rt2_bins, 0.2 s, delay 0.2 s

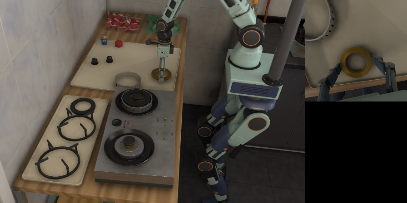R 417 -93 822, 0 0 -100, 9 -100 0, 107. Base. Camera 302 1352 1785, 8 -78 -62, -99 -14 5

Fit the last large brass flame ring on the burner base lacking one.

0 128 128 154 128 128 128 76 128 128 128
